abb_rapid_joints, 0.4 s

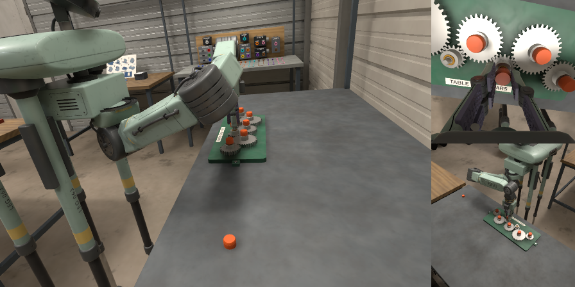R joints 30 111 -69 119 -61 97 -94, 531 219 83, 0 0 -100, 15 -99 0, 23. Torso joints 567. Base. Camera 639 -640 387, -19 89 -41, 98 16 -11
MoveAbsJ [29.9,111.1,-68.7,118.7,-61.1,97.2,-94.1], vmax, fine, tool0;
g_MoveTo 22.9;
Set_torso [566.6];
Set_base [0.0,0.0,0.0];

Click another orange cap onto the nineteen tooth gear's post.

MoveAbsJ [30.0,110.5,-69.6,119.5,-62.0,96.5,-93.8], vmax, fine, tool0;
g_MoveTo 14.1;
Set_base [0.1,0.0,0.0];
